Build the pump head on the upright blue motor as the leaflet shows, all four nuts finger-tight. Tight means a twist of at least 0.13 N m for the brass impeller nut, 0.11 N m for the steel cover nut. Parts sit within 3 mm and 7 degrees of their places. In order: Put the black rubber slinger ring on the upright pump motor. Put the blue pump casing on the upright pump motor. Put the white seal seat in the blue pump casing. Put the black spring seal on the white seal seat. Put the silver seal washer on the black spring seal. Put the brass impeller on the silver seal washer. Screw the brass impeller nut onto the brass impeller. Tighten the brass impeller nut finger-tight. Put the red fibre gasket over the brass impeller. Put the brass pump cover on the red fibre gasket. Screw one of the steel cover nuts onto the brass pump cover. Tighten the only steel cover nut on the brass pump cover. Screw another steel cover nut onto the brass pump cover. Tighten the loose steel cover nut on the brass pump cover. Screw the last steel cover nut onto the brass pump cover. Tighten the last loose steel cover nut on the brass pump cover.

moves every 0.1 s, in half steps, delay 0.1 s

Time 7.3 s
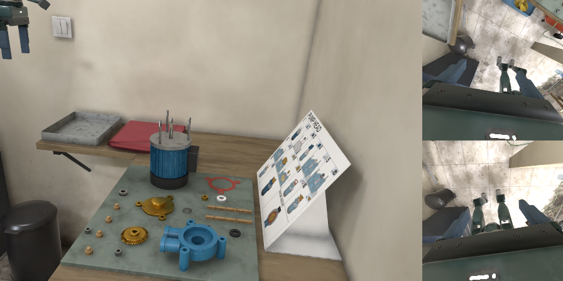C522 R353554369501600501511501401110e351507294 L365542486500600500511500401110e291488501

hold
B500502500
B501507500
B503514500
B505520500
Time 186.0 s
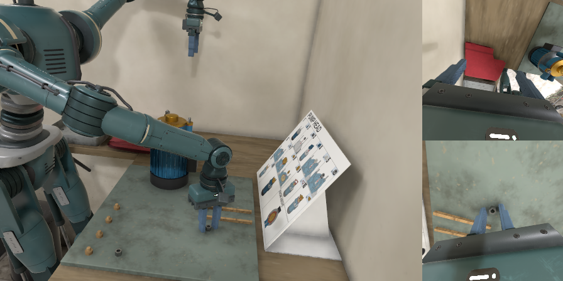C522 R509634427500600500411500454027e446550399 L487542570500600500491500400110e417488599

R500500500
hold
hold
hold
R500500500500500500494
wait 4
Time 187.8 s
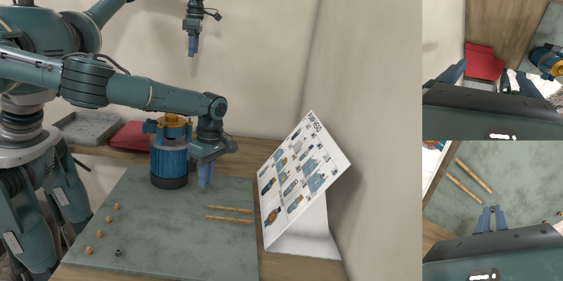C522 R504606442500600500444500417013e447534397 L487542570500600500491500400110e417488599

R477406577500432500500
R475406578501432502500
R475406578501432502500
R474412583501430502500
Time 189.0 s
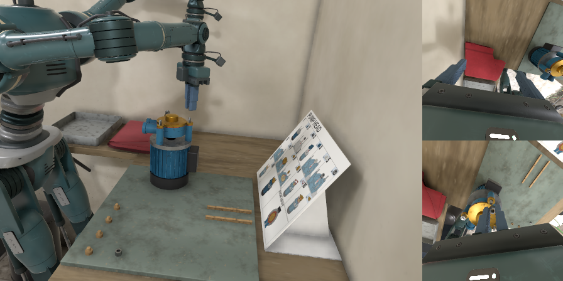C522 R490571486500600499558499419013e452518422 L487542570500600500491500400110e417488599

R498508501
R500506500
hold
hold
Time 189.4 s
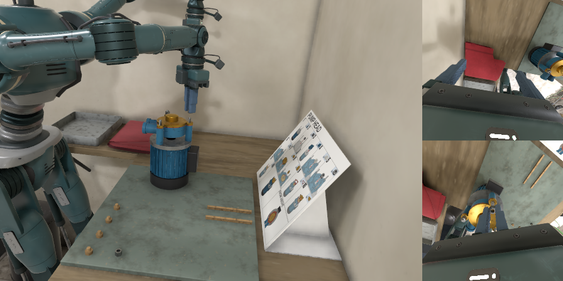C522 R490573487500600499558500419013e453519422 L487542570500600500491500400110e417488599

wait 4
R500502500
R500506500
R500508500
R500510500
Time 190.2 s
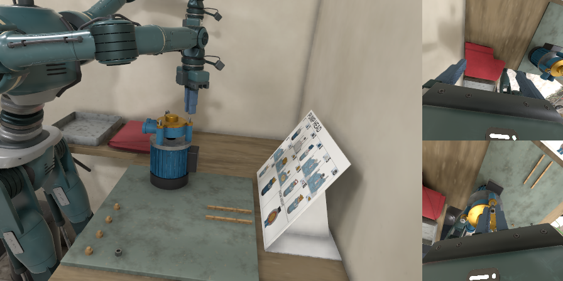C522 R490573487500600500558500419013e453520422 L487542570500600500491500400110e417488599

R500510500
R499510498
R499510498
R500510500
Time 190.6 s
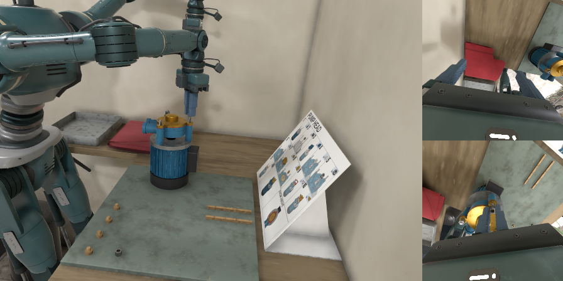C522 R490575487500600500558500419013e453520422 L487542570500600500491500400110e417488599

R500510500
R500510500e501498502
R500510500
R500508500
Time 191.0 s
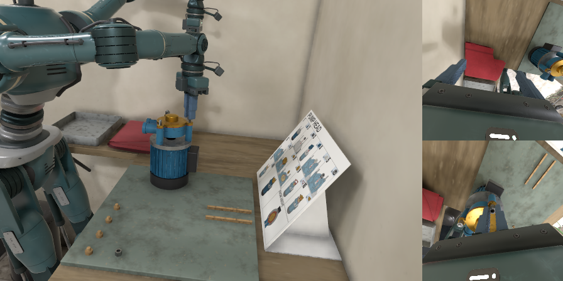C522 R490578487500600499558500418013e453521422 L487541570500600500491500400110e417488599

R500508500
R500504500
hold
hold
R500502500500546500500
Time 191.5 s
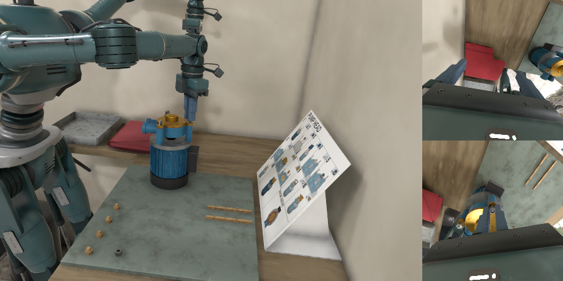C522 R490579487500600500558500419013e453521422 L486542570500600500491500400110e417488599

R500502500500594500500
R500502500500616500500
R500502500499616498500
R500502500499616498500
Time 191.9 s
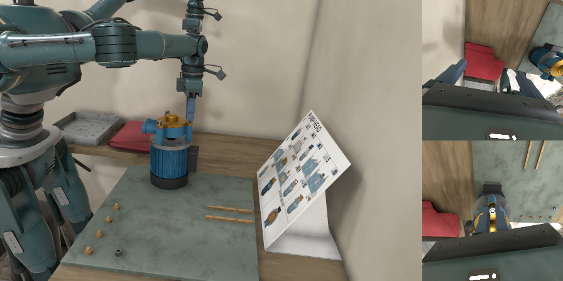C522 R490579487500600500508500400013e453521422 L486542570500600500491500400110e417488599

R500502500499618498500e498484504
R500502500499618498500
R500502500499618498500
R500502500499618498500
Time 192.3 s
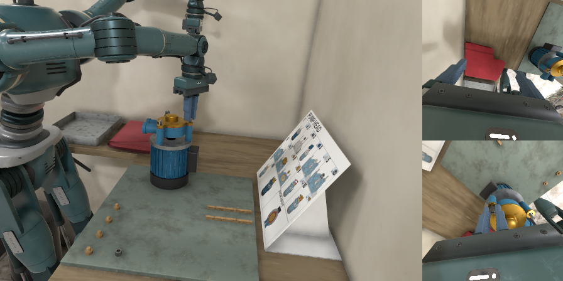C522 R490579487499600500431500427013e452518422 L487542570500600500491500400110e417488599

R500500500499618498500
R502500499499618498500
R502500499499618498500
R502500499499618498500
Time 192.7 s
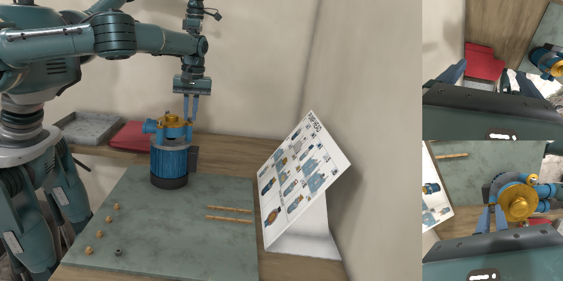C522 R490579487499600500400499504013e452516423 L487542570500600500491500400110e417488599

R502500499499620498500e496480505
R502500499499616498500
R502500499499616498500
R502500499499616498500
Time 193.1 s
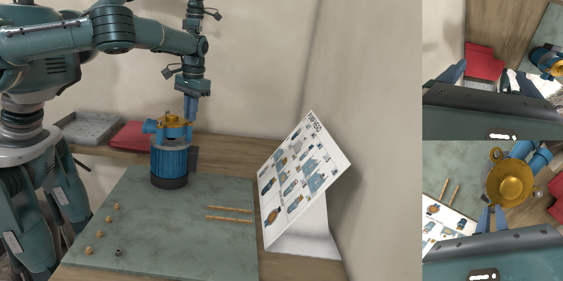C522 R490579487499600501438499578013e452513423 L487542570500600500491500400110e417487599

R502500499499618498500
R502500499499618498500
R502500499499618498500e493476510
R502500499499618498500
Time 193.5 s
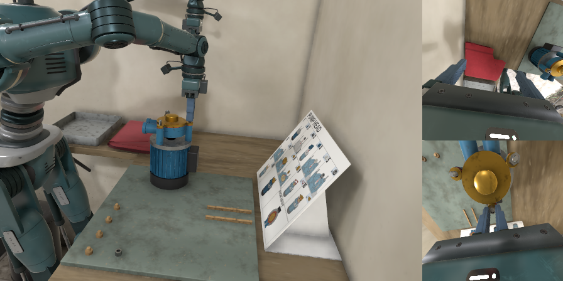C522 R490579487500600501517499599013e451510424 L486542570500600500491500400110e417487599

R500500497499618498500
R500500497497618500500
R500500497497616500500
R502500499499606498500
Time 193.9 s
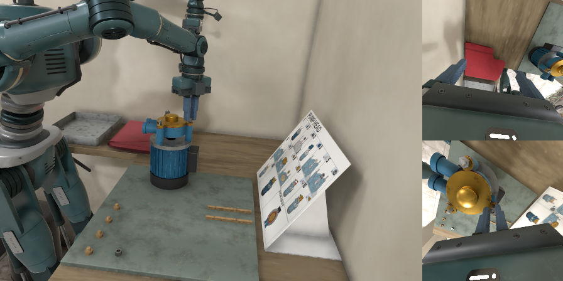C522 R490579487500600501585500553013e449506426 L487542570500600500491500400110e417488599

R502500499499588498500
R502500499499554498500
hold
hold
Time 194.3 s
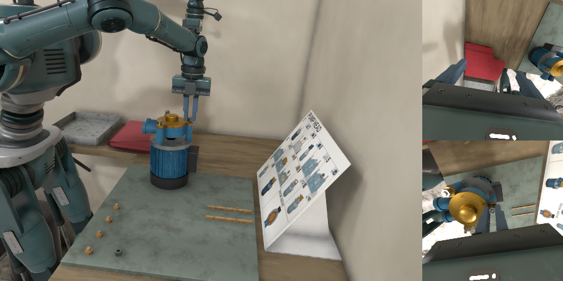C522 R490579487500600500600500494013e448503428 L486542570500600500491500400110e417488599

hold
R502500499500500500510
hold
hold
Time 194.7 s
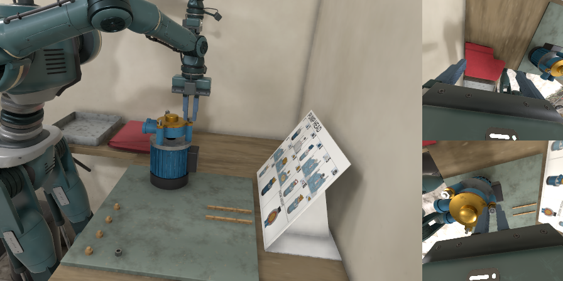C522 R490579487500600500600500492020e448503428 L487542570500600500491500400110e417488599

hold
R500500500499474498500
R500500500500432500500
R500500500498400501500
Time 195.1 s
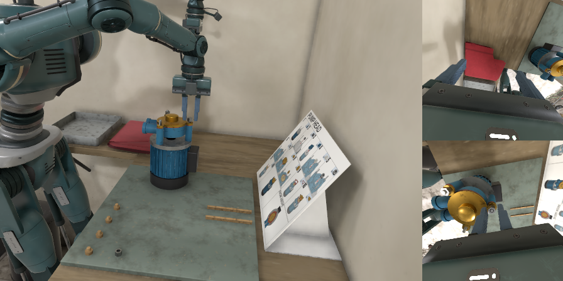C522 R491579487501600500600499505023e448503428 L487542570500600500491500400110e417488599

R500502500498388501500
R500500500500386500500
R500500500501386502500
R500500500501388502500
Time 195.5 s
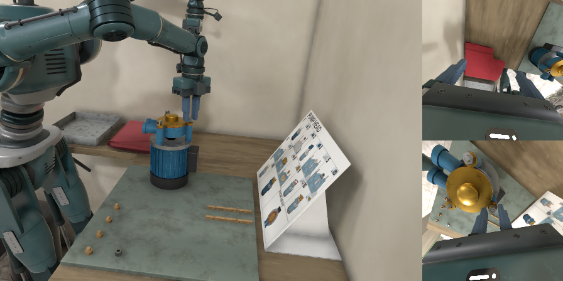C522 R491579487501600500566499575023e450507426 L487542570500600500491500400110e417488599

R500502503500386503500e503514498
R500500503500386500500
R500500503500386500500
R500500500500388500500
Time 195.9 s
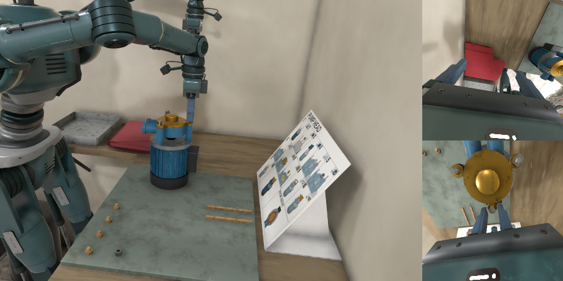C522 R490579487500600500489500599023e451510425 L487542570500600500491500400110e417488599

R500500500501388502500
R500500500501388502500
R500500500500386500500
R500500500500386500500
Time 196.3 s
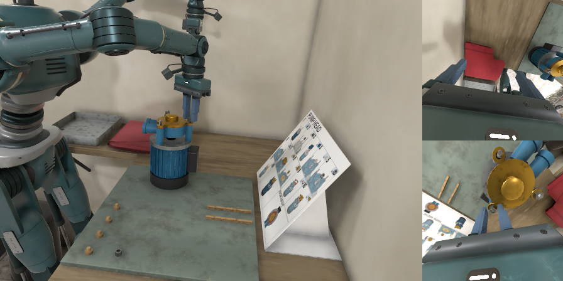C522 R491579487500600500421500561023e452514423 L487542570500600500491500400110e417488599

R500500500500386500500
R498500501500386500500
R498502501500386500500e502506499
R500500500498386501500
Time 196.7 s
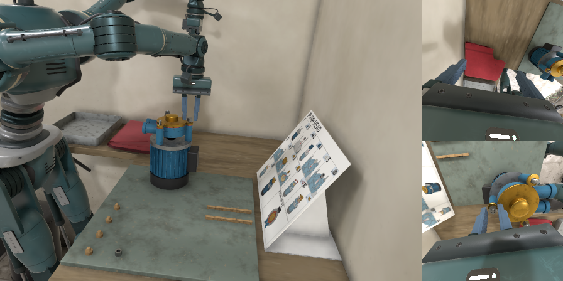C522 R490579487500600500401500483023e452517422 L487542570500600500491500400110e417488599

R499500498498386501500
R500500500501386502500
R500500500501388502500
R500500500500388500500
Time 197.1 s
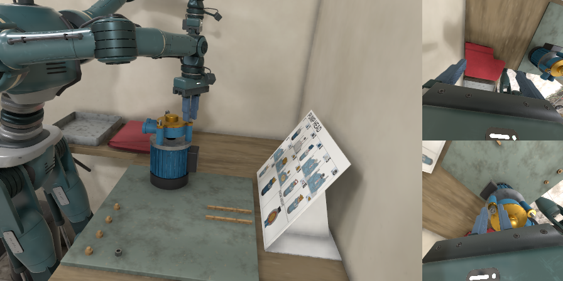C522 R490579487500600500445500416023e453519422 L487542570500600500491500400110e417488599

R500500500500386500500
R500500500500392503500
R502500499500404503500
R500500500500430500486
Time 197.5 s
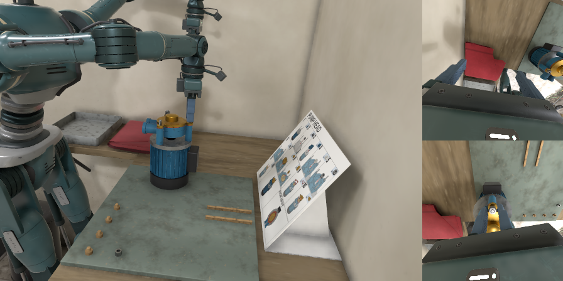C522 R490579487500600500521500402023e453521422 L487542570500600500491500400110e417488599

R500500500500464500500
R500500500500490500500
R500500500
R500500500500526500500
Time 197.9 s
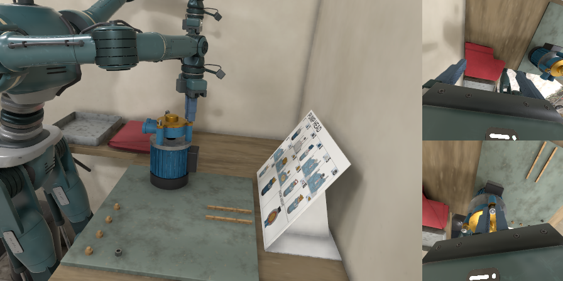C522 R490579487500600500543500410014e453522422 L487542570500600500491500400110e417488599

R500500500500568500494e498488501
R500500500499600498500
R500500500499612498500
R500500500499614498500
